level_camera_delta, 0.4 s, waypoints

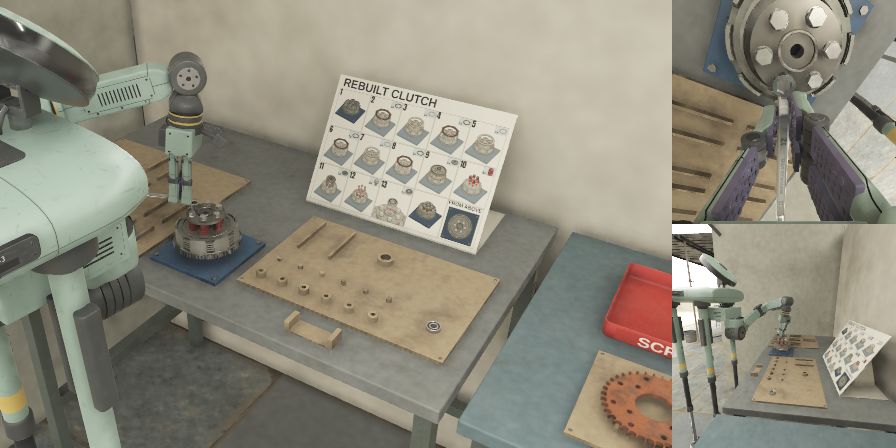R -289 733 1271, -11 99 -10, -8 -11 -99, 10. Base. Camera 856, 1 53 85, 100 -3 0

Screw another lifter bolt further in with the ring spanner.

R518500516500612499490 B500500500
